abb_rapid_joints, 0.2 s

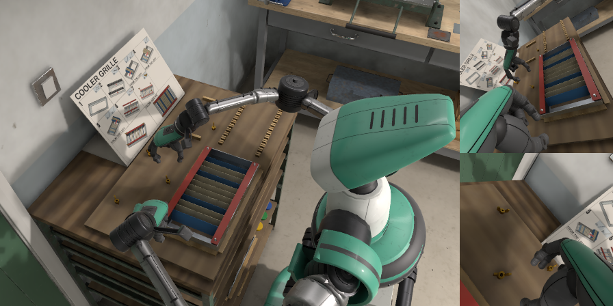R joints 99 27 -80 83 66 -70 38, 631 -30 91, -1 -1 -100, 94 33 -1, 53, tips 15 11 124, 24 77 125, 6 81 125, -10 40 66, -21 39 59. L joints 125 73 -94 100 128 -78 -41, 471 257 200, 0 -6 -100, -33 94 -6, 12, tips 15 -28 124, 15 -66 126, 7 -44 74, -10 -40 66, -21 -39 60. Torso joints 202. Base. Camera 121 662 1080, 26 -60 -75, -91 -40 1
T_ROB_R: MoveAbsJ [98.7,27.2,-79.6,83.4,65.8,-70.4,38.3], vmax, fine, tool0;
T_ROB_R: g_MoveTo 52.9;
T_ROB_R: Set_thumb [14.8,11.3,124.4];
T_ROB_R: Set_index [23.9,77.5,125.3];
T_ROB_R: Set_middle [6.5,80.9,125.0];
T_ROB_R: Set_ring [-9.8,40.3,66.0];
T_ROB_R: Set_little [-21.0,38.7,59.4];
T_ROB_L: MoveAbsJ [125.2,73.4,-94.3,100.1,127.9,-78.1,-40.5], vmax, fine, tool0;
T_ROB_L: g_MoveTo 12.2;
T_ROB_L: Set_thumb [15.1,-27.6,124.2];
T_ROB_L: Set_index [15.0,-66.2,125.5];
T_ROB_L: Set_middle [6.6,-43.6,74.2];
T_ROB_L: Set_ring [-9.9,-40.5,65.6];
T_ROB_L: Set_little [-21.4,-39.3,59.7];
Set_torso [201.9];
Set_base [0.0,0.0,0.0];

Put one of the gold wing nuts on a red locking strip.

T_ROB_R: MoveAbsJ [97.1,25.0,-78.6,70.6,73.4,-63.4,17.5], vmax, fine, tool0;
T_ROB_R: g_MoveTo 35.3;
T_ROB_R: Set_thumb [14.8,21.3,124.4];
T_ROB_R: Set_index [23.9,72.5,125.3];
T_ROB_R: Set_middle [6.5,68.9,125.0];
T_ROB_R: Set_ring [-9.8,40.4,66.1];
T_ROB_R: Set_little [-20.8,38.8,59.4];
T_ROB_L: MoveAbsJ [125.3,73.3,-94.2,100.0,127.9,-78.2,-40.5], vmax, fine, tool0;
T_ROB_L: g_MoveTo 12.3;
T_ROB_L: Set_thumb [15.3,-27.2,124.2];
T_ROB_L: Set_index [14.8,-65.9,125.5];
T_ROB_L: Set_middle [6.6,-43.9,73.8];
T_ROB_L: Set_ring [-9.9,-40.6,65.6];
T_ROB_L: Set_little [-21.2,-39.3,59.8];
Set_base [0.0,0.1,0.0];
